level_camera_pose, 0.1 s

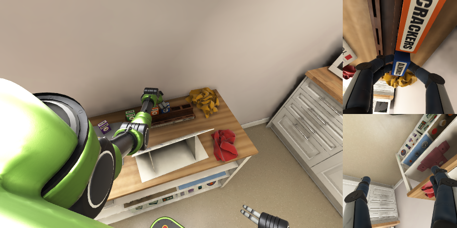R 382 853 81, 3 93 36, -84 -18 52, 126, tips 0 -75 146, 12 74 147, -12 74 147. L -45 861 743, 40 91 14, -36 2 93, 23, tips 0 20 145, 12 -19 146, -12 -21 146. Base. Head 32 52. Camera 975, 0 79 61, 100 0 0
R596713270503593536416482552126t500500500i500500500m500500500 L489715436540591514464502593023t500500500i500500500m500500500 B500500500 E500500

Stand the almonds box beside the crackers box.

L489715436540591514464502593008t500491497i500509497m500509497
